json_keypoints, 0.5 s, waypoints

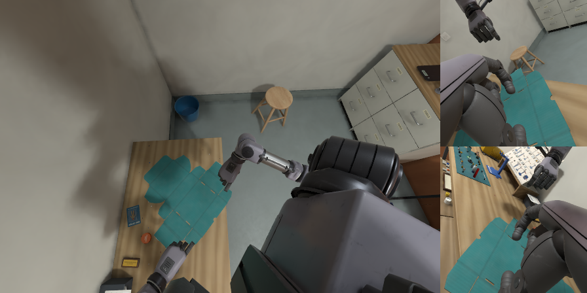R 223 -169 201, 1 21 -98, 0 98 21, 28, tips 16 17 108, 24 76 109, 5 44 74, -11 40 66, -27 37 60. L 222 167 200, 0 -21 -98, 0 98 -21, 28, tips 15 -17 108, 24 -76 109, 5 -44 74, -11 -40 66, -27 -37 60. Base. Head -57 68. Camera 191 -47 954, 20 -31 -93, -83 -55 0
{"right": {"points": [222.0, -194.3, 318.4, 222.8, -192.4, 196.0, 222.7, -145.6, 206.1], "thumb": [15.9, 16.9, 108.2], "index": [23.6, 75.9, 109.3], "middle": [5.0, 43.7, 73.9], "ring": [-11.3, 40.1, 66.1], "little": [-27.0, 37.4, 59.6]}, "left": {"points": [222.4, 191.7, 317.7, 222.3, 190.1, 195.3, 222.3, 143.0, 205.4], "thumb": [15.5, -16.8, 108.2], "index": [23.6, -76.1, 109.5], "middle": [5.0, -43.9, 73.8], "ring": [-11.3, -40.3, 66.5], "little": [-27.0, -37.4, 59.8]}, "base": [0.0, 0.0, 0.000], "head": [-0.987, 1.193]}

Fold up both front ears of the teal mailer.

{"right": {"points": [222.1, -194.5, 318.5, 222.9, -192.6, 196.1, 222.8, -146.1, 206.1], "thumb": [15.8, 16.9, 108.1], "index": [23.5, 76.0, 109.3], "middle": [5.0, 43.7, 73.8], "ring": [-11.3, 40.1, 66.9], "little": [-27.0, 37.4, 60.4]}, "left": {"points": [222.3, 191.5, 317.7, 222.3, 189.7, 195.3, 222.3, 142.8, 205.4], "thumb": [15.9, -16.3, 108.0], "index": [23.6, -75.9, 109.4], "middle": [5.0, -43.9, 73.7], "ring": [-11.3, -40.3, 66.6], "little": [-26.7, -37.5, 59.7]}, "base": [9.6, 21.8, -0.074]}
